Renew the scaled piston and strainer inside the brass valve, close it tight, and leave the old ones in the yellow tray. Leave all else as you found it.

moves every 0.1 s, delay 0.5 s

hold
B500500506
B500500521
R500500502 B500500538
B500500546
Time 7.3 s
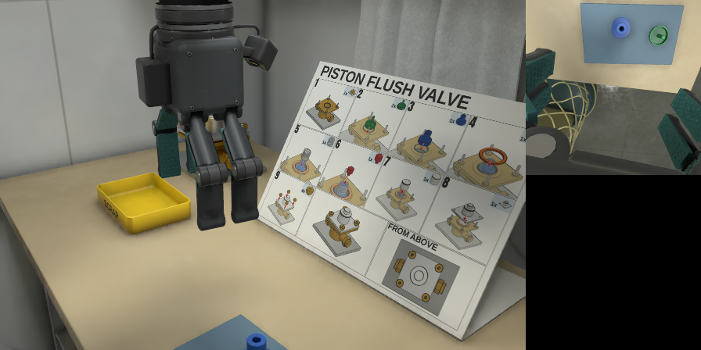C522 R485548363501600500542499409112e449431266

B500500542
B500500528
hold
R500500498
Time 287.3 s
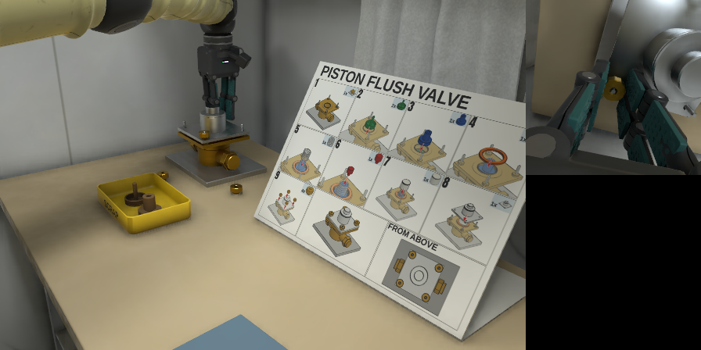C522 R476578545500600500418500443021e450506429

hold
hold
hold
hold
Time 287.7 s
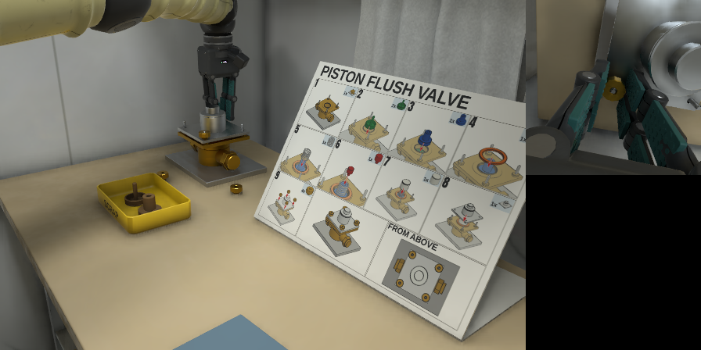C522 R476578545500600499413500451021e450506429

R500500500500500500510
R500500500500500500509
hold
hold
hold
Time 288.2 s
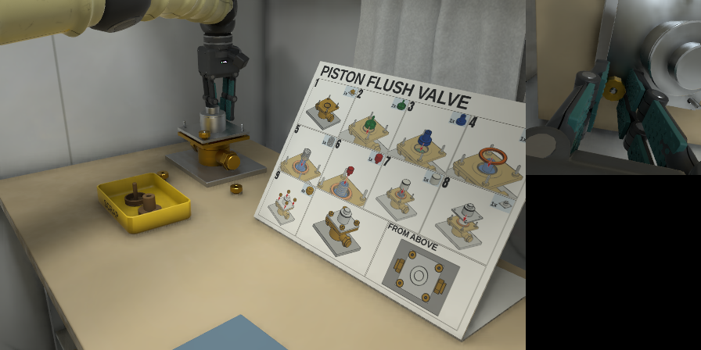C522 R476578545500600499413500451021e449506429

hold
R500491500
R500481500
R500477500
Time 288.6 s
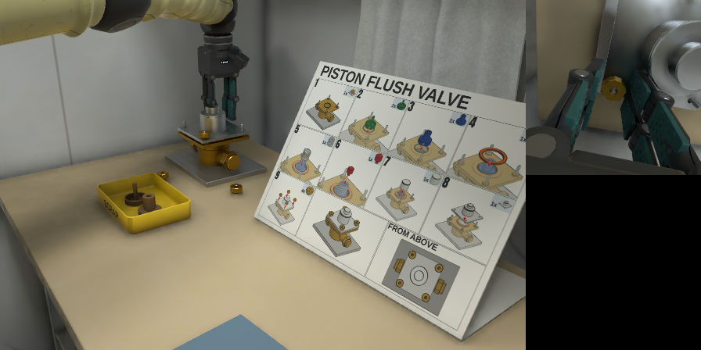C522 R476578545500600500413500451030e449506429

R500478498500496500505
R502478489500479500500e515484485
R505479477500460500509e529481471
R508486464500451501500e538481461
R509493456500449501505e542483453
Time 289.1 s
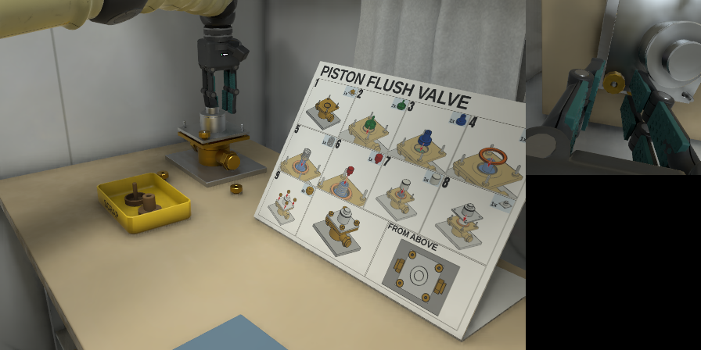C522 R477573545500600500413500451030e449503429

R510498452500448501500e542488449
R510499450500448501505e539493449
R510499449500448501500e536498450
R510501450499448501504e531500451
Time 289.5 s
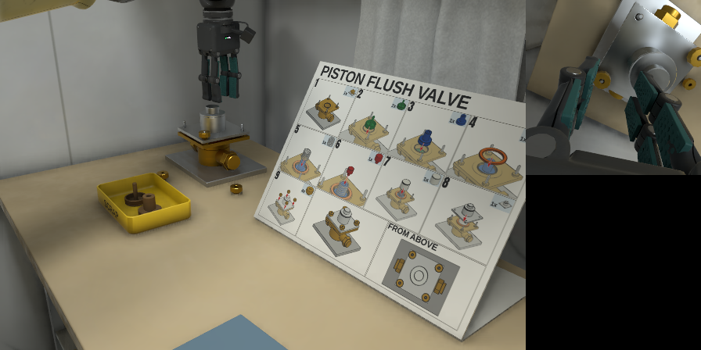C522 R478564538501600500440501420040e456496422

R510505454499448500500e526503456
R508510459499448500500e522508461
R506519467499448501500e517513469
R505527476499448501500e513519479
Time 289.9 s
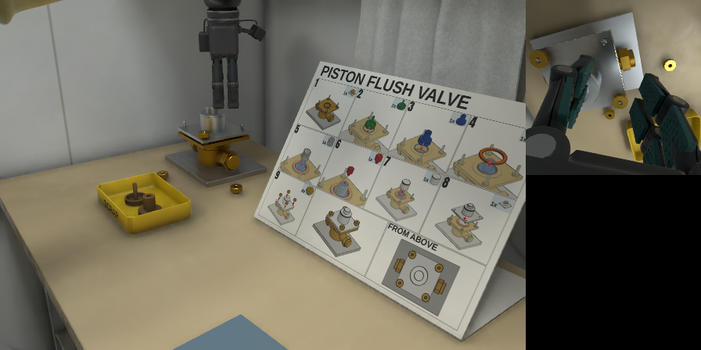C522 R482563517501600501515501401051e474490400

R503537486499448500500e509526489
R500543494500450500503e506530496
R500539497500458500500e503525501
R500529499500469500500e501517502
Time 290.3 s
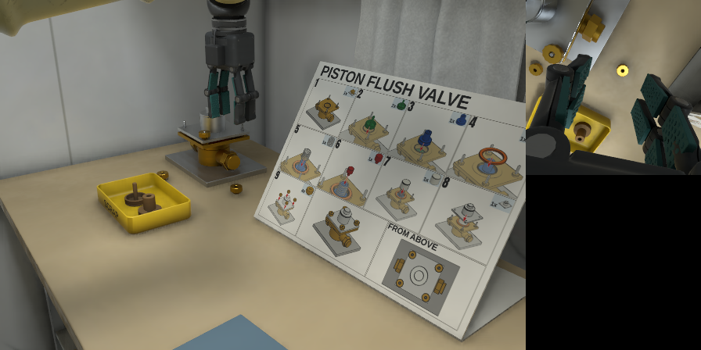C522 R486566497501600501581500442055e486491380

R499516500500483500500e500509502
Re500504501
hold
hold
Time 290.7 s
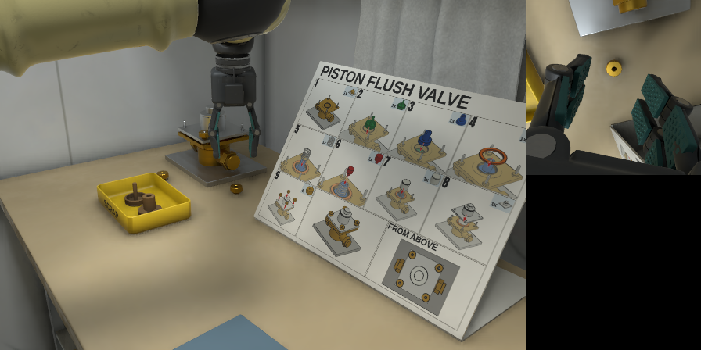C522 R487583492500600500599500515059e490501374

hold
hold
R501511500500500500476
R501523500
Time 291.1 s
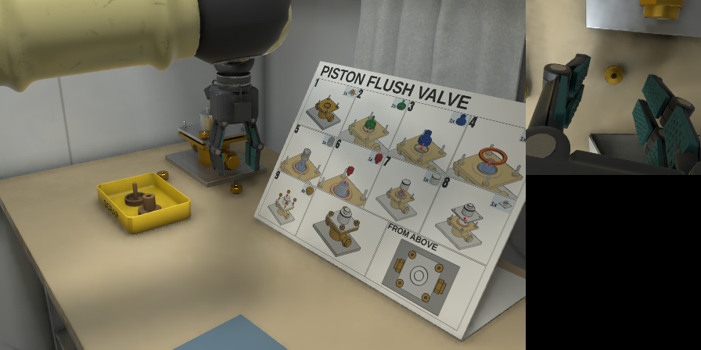C522 R487589492500600500593500536058e490506375

R500528500e500515501
R500524500e500514501
R499514500e500509500
hold
R500499500
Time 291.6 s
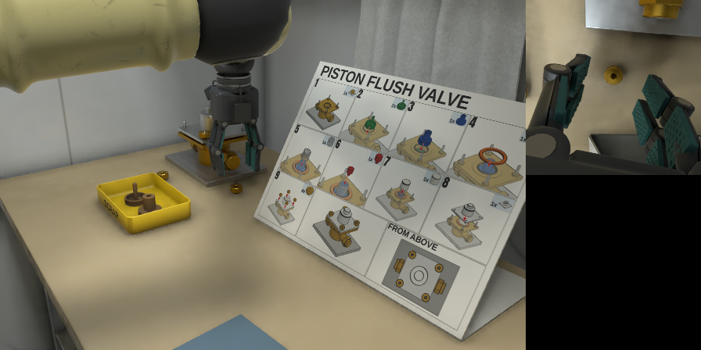C522 R487590492500600500593500536058e490507375

hold
R500500500500500500478
hold
hold
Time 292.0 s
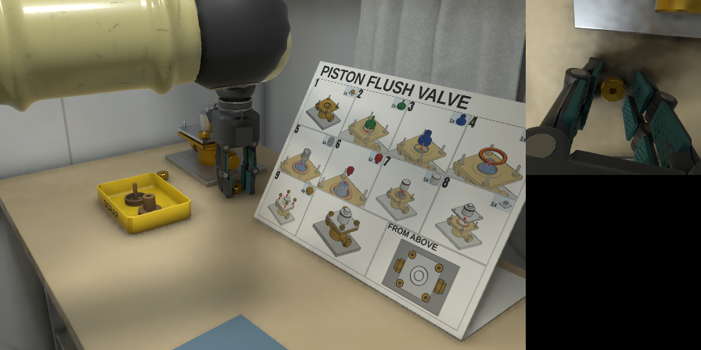C522 R487600492500600500593500536034e490513376

hold
hold
hold
hold
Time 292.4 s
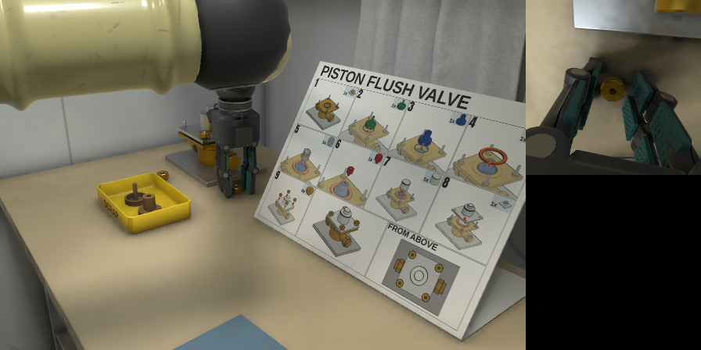C522 R487600492500600500593500536033e490513376

hold
R500494500
R500486500500497500500
R500473500500483499500
R500461500500468499500e501483494
R499453500500459500500e501483493
